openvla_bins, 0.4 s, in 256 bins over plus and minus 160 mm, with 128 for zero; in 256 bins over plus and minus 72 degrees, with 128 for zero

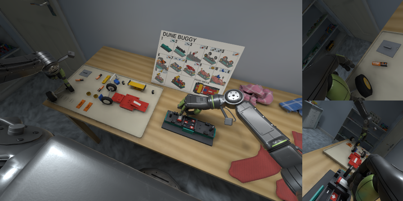R 144 63 625, -44 52 73, -88 -42 -23, 0, tips 21 45 80, 17 48 125, 6 43 75, -10 40 66, -22 39 60. L -484 -113 732, -1 58 82, 70 58 -41, 75, tips 15 -1 124, 24 -92 126, 7 -92 125, -10 -41 66, -21 -39 60. Base. Head 22 55. Camera 625, 0 -58 -82

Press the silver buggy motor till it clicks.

128 128 128 128 128 128 0 128 128 128 128 128 128 128 128 128 128 128 128 128 128 128 128 129 129 128 129 130 201 128 128 128 128 128 128 128 128 128 128 128 128 128 128 128 128 128 128 128 128
